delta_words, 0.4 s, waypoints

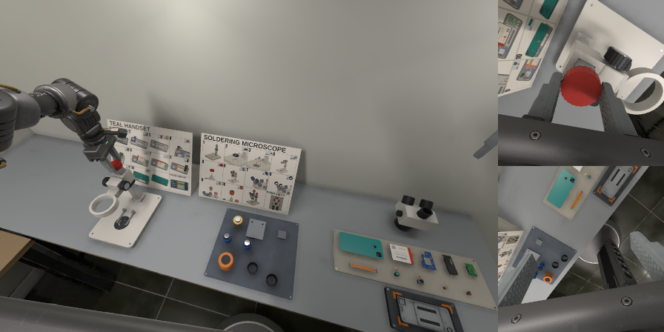R 447 255 210, 0 100 0, 55 0 -84, 110. L -504 573 517, -1 100 0, 4 0 -100, 44. Base. Head 7 48. Camera 1626, 0 75 66, 100 0 0

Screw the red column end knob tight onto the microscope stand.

R right 0 L right 1 tipaway 0 open 15 B500500501
